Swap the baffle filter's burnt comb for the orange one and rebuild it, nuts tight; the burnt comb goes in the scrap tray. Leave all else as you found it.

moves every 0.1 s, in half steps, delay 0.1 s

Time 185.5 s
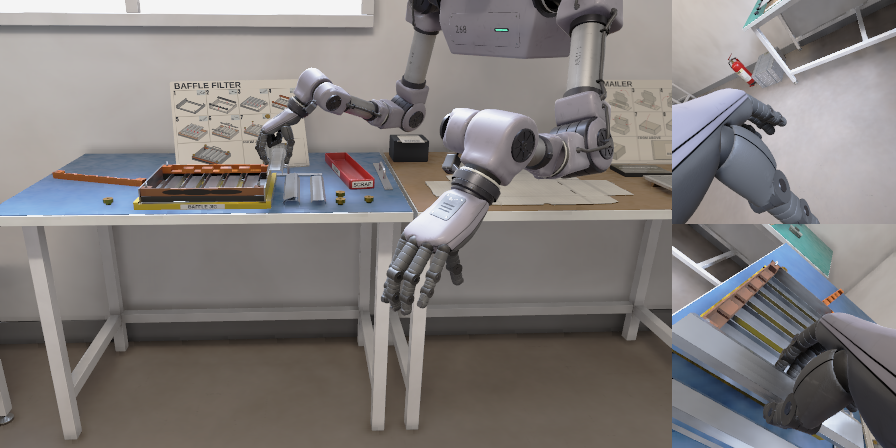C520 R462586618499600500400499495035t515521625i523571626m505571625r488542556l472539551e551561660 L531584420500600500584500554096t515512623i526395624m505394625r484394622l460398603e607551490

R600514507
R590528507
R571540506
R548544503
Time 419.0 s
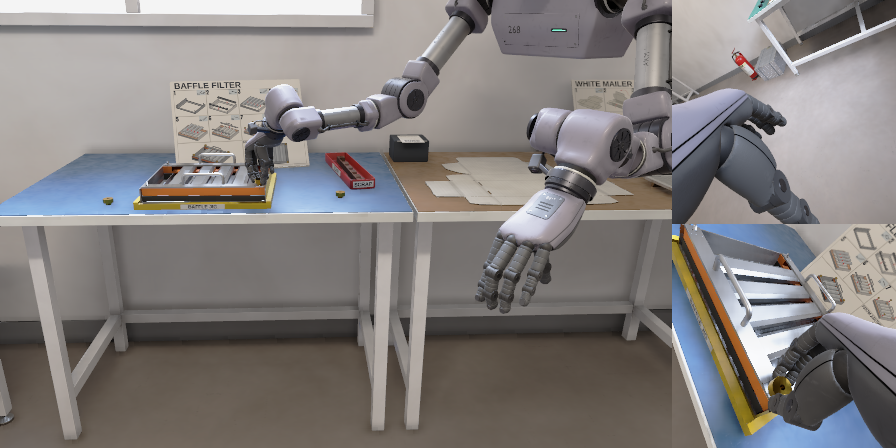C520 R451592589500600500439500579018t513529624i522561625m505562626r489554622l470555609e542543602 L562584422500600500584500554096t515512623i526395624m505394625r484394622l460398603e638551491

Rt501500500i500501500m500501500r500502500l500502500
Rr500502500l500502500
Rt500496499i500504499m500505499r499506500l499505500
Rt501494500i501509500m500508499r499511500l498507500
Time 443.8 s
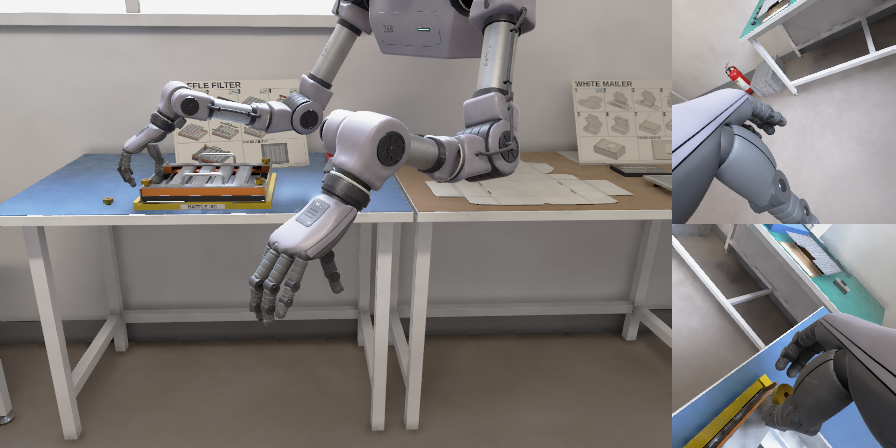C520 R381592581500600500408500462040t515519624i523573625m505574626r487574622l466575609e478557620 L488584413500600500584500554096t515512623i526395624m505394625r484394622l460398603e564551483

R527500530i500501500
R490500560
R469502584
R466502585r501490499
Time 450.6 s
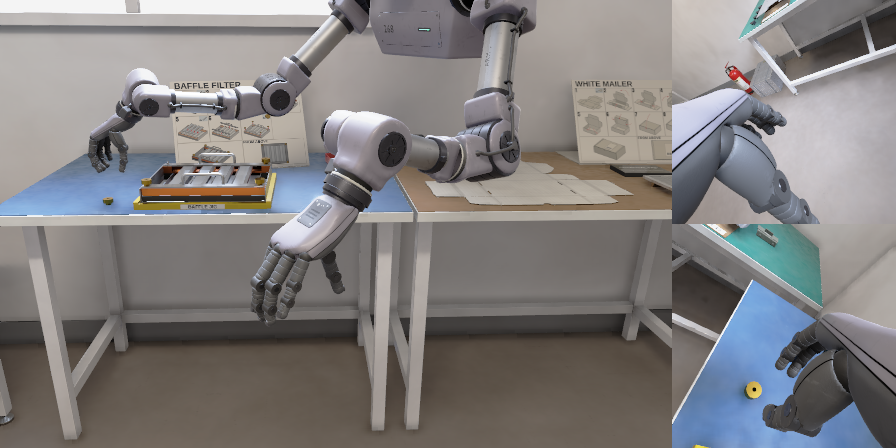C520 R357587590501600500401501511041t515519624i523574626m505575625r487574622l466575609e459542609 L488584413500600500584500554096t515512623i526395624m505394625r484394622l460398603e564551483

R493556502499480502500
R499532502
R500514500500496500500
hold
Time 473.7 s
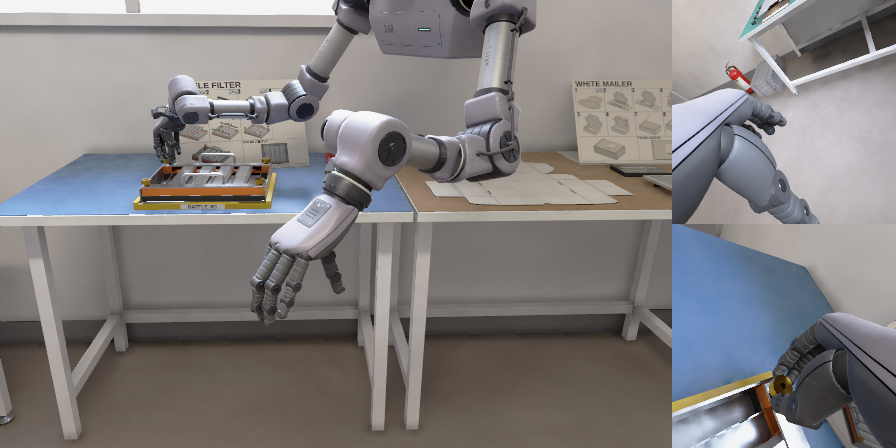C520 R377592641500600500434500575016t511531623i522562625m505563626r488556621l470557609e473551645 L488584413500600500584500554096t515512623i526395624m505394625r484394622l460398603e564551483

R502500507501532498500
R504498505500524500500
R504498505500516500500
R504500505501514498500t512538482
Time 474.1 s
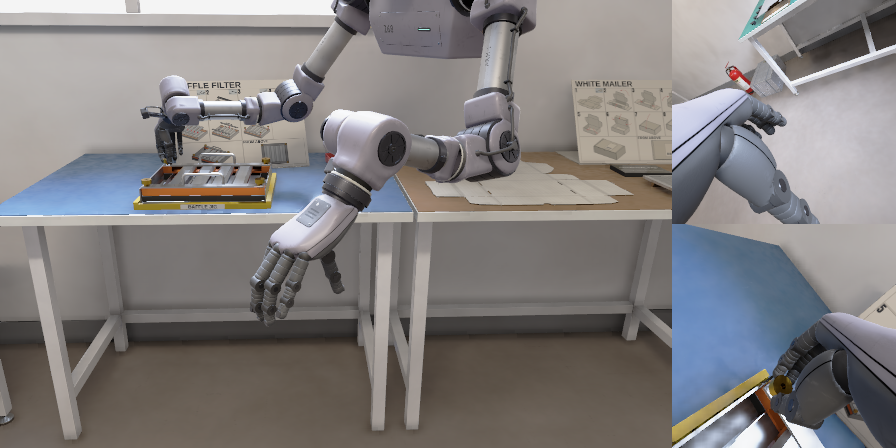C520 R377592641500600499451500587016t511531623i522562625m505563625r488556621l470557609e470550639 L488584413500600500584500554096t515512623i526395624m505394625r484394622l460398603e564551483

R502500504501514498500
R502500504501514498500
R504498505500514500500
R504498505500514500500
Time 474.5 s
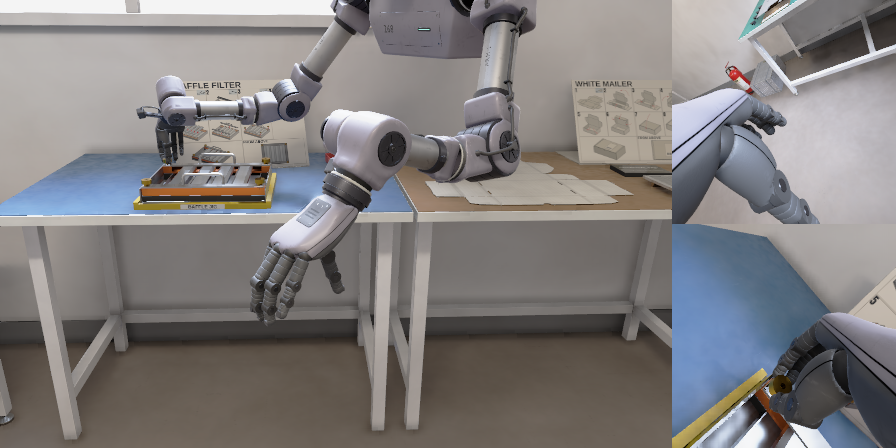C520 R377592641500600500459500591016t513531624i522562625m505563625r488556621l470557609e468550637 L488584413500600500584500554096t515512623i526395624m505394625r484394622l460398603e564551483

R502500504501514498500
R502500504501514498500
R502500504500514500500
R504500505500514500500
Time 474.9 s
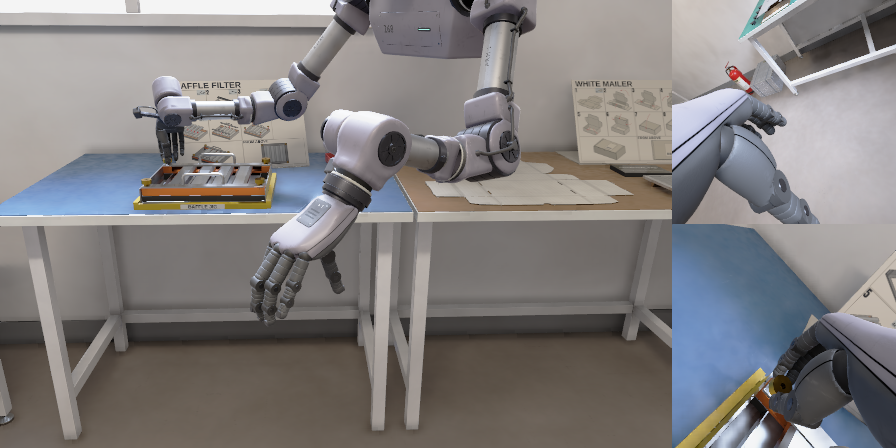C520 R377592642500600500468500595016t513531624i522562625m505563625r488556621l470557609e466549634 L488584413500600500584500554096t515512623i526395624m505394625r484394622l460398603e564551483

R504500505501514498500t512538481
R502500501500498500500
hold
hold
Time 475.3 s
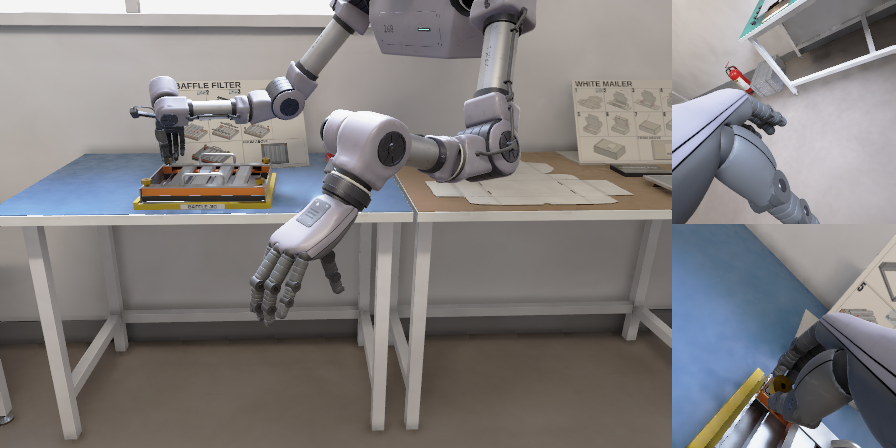C520 R377592641500600500472500596016t515531624i522562625m505563625r488556621l470557609e465548633 L488584413500600500584500554096t515512623i526395624m505394625r484394622l460398603e564551483

hold
hold
Rt506527489i499484494m500490496
Rt502508498i500495499m500497499
Rt500499500i500501500m500501500
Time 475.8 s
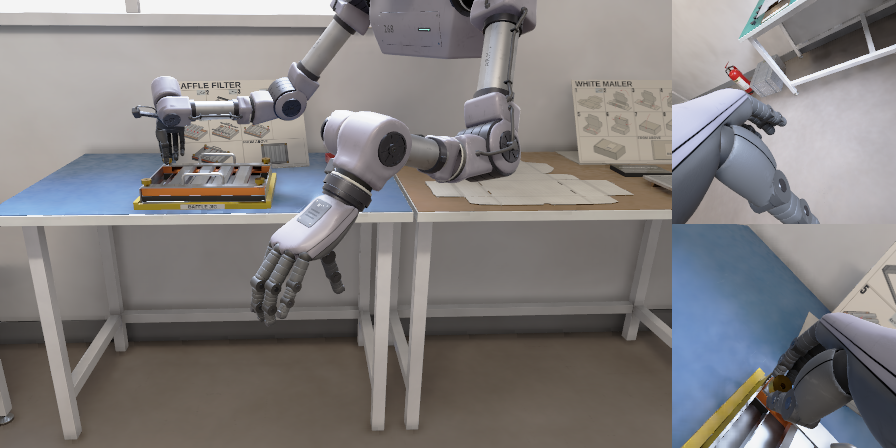C520 R377592642500600499470500595017t516531624i522562625m505563625r488556621l470557609e466548634 L488584413500600500584500554096t515512623i526395624m505394625r484394622l460398603e564551483

Rr500501500l500501500
Rt501500500i500501500m500501500r500502500l500502500
Rt501500500
Rt501498500i500503500m500503500r500504500l499504500
Rt500494500i501507500m500507500r499509500l498508500
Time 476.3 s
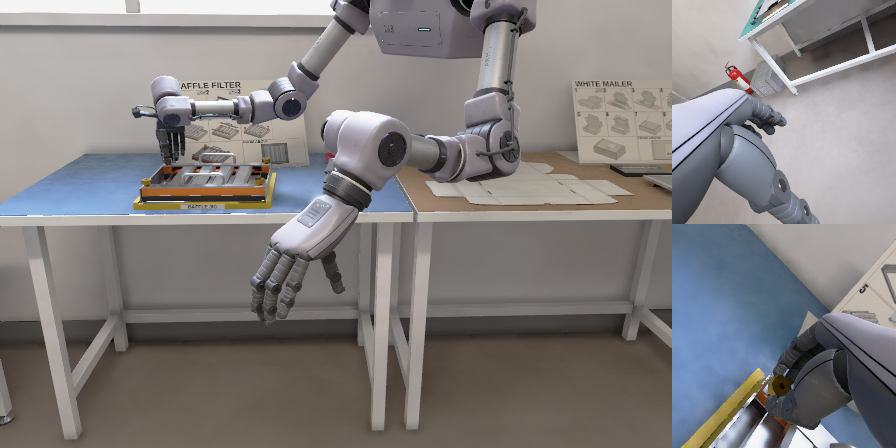C520 R377592642500600499471501596022t516528624i522564626m505565625r488558621l469559609e466548634 L488584413500600500584500554096t515512623i526395624m505394625r484394622l460398603e564551483

Rt500490500i501511500m500510500r499511500l498511500
Rt499492500i501508500r499512500l498510500
Rt499496500i500504500m500503500r499509500l498509500
hold
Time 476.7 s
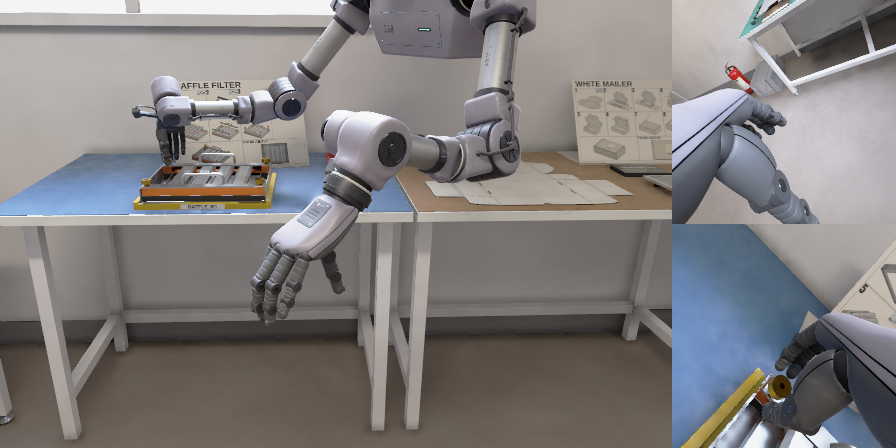C520 R377592642500600499471501596039t516520624i523574626m505574625r487569621l467570610e466548634 L488584413500600500584500554096t515512623i526395624m505394625r484394622l460398603e564551483

R500498500
R500488500t500501500
R500476500
R498458499
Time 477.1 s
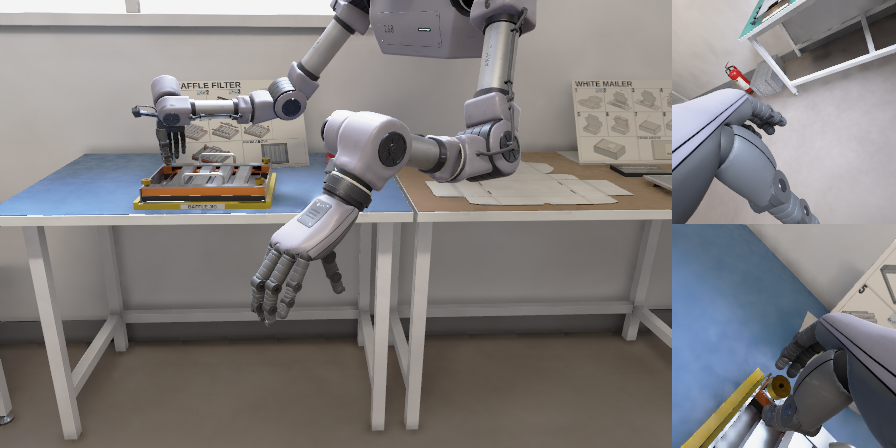C520 R378591642500600499471501596041t515519624i523575626m505574625r487574621l466575610e466548634 L488584413500600500584500554096t515512623i526395624m505394625r484394622l460398603e564551483

R500446490
R501438468
R502442447
R502458434
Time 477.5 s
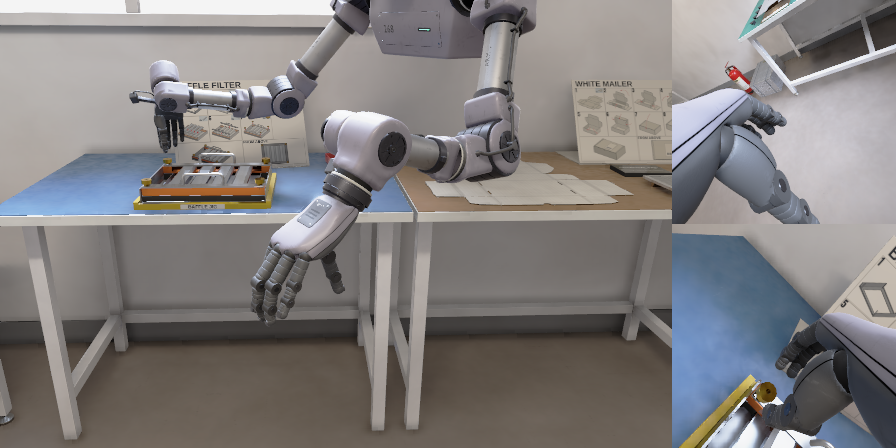C520 R378581639500600499471500596040t515519624i523575626m505574625r487574621l466575610e464547634 L488584413500600500584500554096t515512623i526395624m505394625r484394622l460398603e564551483

R502478437
R503492450
R502498467
R500500483
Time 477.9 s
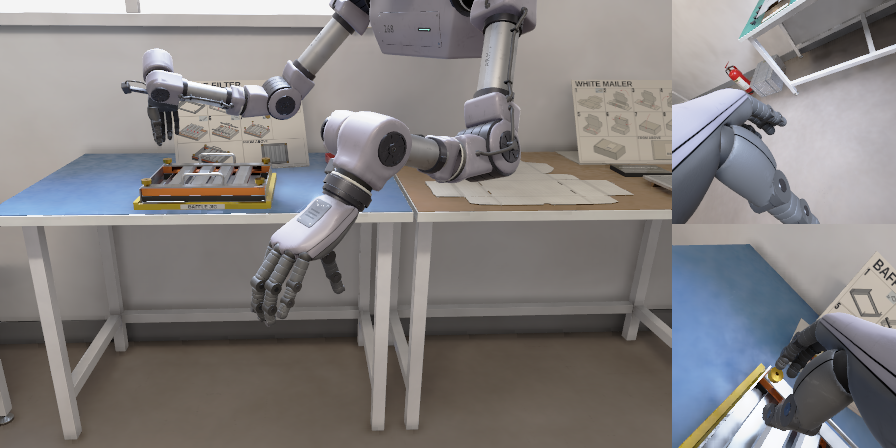C520 R378575626500600499471500596040t515519624i523575626m505574625r487574621l466575610e463547623 L488584413500600500584500554096t515512623i526395624m505394625r484394622l460398603e564551483

hold
hold
hold
hold
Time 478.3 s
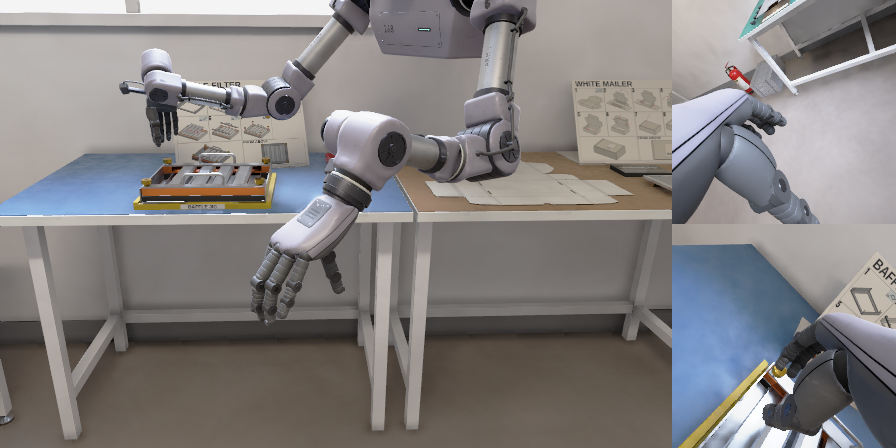C520 R378575624500600499471500596040t515519624i523575626m505574625r487574621l466575610e463546621 L488584413500600500584500554096t515512623i526395624m505394625r484394622l460398603e564551483

hold
hold
hold
hold
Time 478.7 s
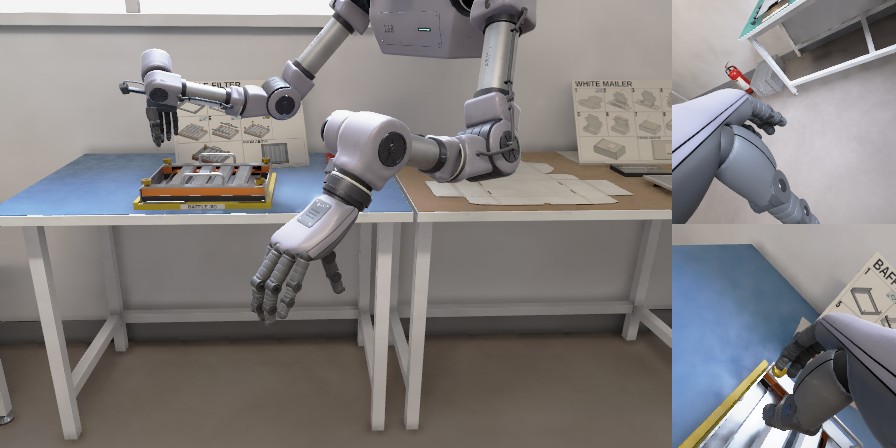C520 R378575624500600499471501596040t515519624i523575626m505574625r487574621l466575610e462546621 L488584413500600500584500554096t515512623i526395624m505394625r484394622l460398603e564551483

hold
hold
hold
hold
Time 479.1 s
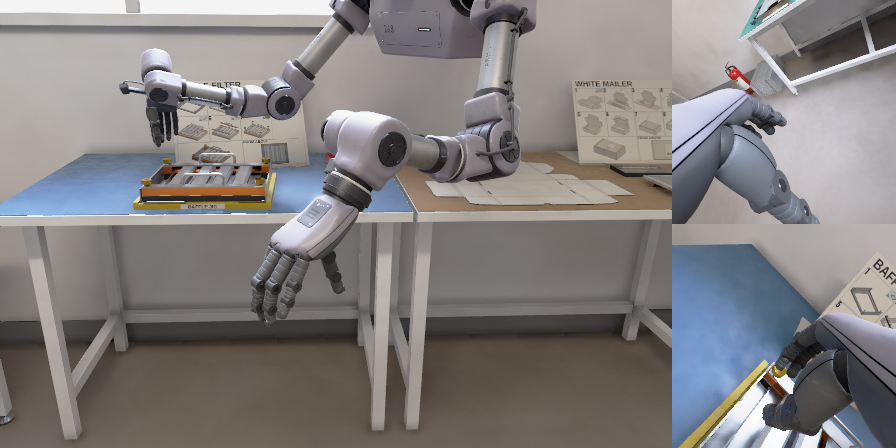C520 R378575624500600499471501596040t515519624i523575626m505574625r487574621l466575610e462546621 L488584413500600500584500554096t515512623i526395624m505394625r484394622l460398603e564551483

done
